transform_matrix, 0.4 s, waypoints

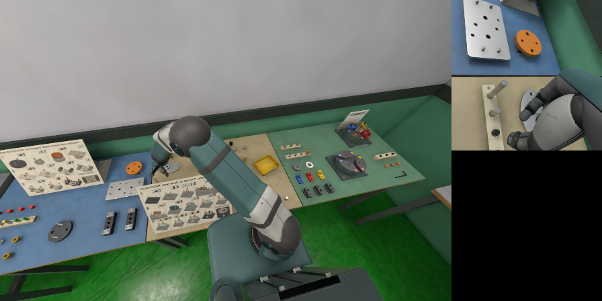R 480 410 151, -16 -15 -98, 72 66 -22, 10, tips 15 29 125, 15 64 126, 7 44 74. Base. Camera 13 158 900, 59 -12 -80, -20 -98 0
matrix: -0.678 0.717 -0.162 0.480 0.735 0.662 -0.148 0.410 0.001 -0.219 -0.976 0.151; gripper: 0.010; thumb: 0.015 0.029 0.125; index: 0.015 0.064 0.126; middle: 0.007 0.044 0.074
base: 0.000 0.000 0.000

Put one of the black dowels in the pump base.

matrix: -0.675 0.720 -0.163 0.481 0.738 0.658 -0.147 0.410 0.001 -0.220 -0.976 0.144; thumb: 0.015 0.029 0.124; index: 0.015 0.065 0.126
